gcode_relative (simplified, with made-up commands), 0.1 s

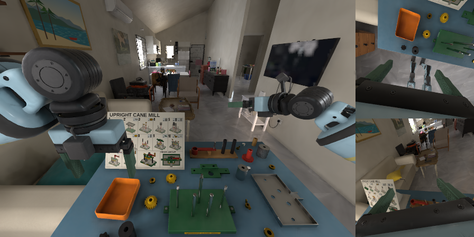R 693 -267 357, 85 39 -34, 37 -92 -12, 110. L 398 163 308, 0 0 -100, 0 -100 0, 110. Base. Head 0 27. Camera 197 0 542, 89 0 -45, 0 -100 0

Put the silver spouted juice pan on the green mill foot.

T1 G91 G1 X-3.7 Y-1.1 Z-6.7 A-3.2 B3.7 C-0.2 S110.0
